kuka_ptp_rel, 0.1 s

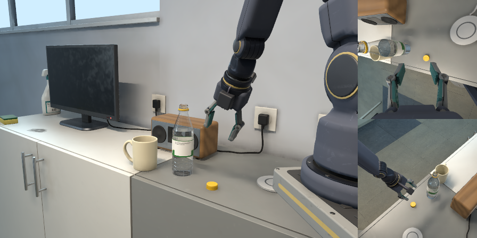R joints -6 19 3 135 2 -2 -134, 500 66 171, 46 9 -88, -54 -76 -36, 60. Camera -197 270 348, 97 -13 -21, -13 -99 2

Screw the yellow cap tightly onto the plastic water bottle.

PTP_REL {A1 0.82, A2 5.74, A3 1.12, A4 -6.01, A5 -3.22, A6 6.95, A7 -2.37}
GRIP(49.5)
